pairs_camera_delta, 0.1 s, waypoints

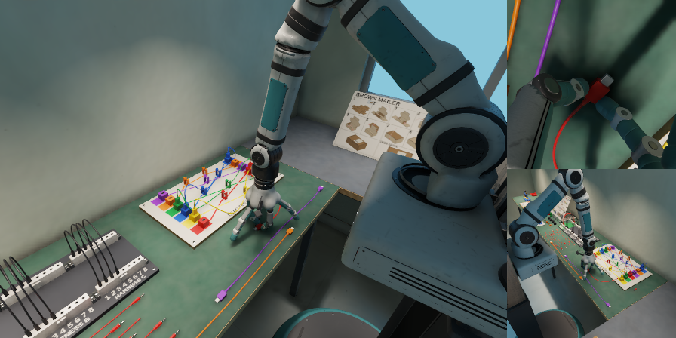R 25 173 834, -4 86 51, -44 -48 76, 82, tips 0 -18 148, 111 -36 130, 7 10 147, -69 95 129, -110 -36 131. Base. Camera 1367, 7 -84 -54

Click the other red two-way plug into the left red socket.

position x=+1 y=+2 z=+0 rotation rx=-0.1 ry=+0.1 rz=-0.1 grip=-15 thumb thumb_x=+0 thumb_y=+8 thumb_z=-5 index index_x=+0 index_y=+1 index_z=+0 middle middle_x=-2 middle_y=-5 middle_z=-2 ring ring_x=+0 ring_y=+0 ring_z=+0 little little_x=-2 little_y=-1 little_z=-2 | base forward=+0 left=+0 turn_left=+0.0
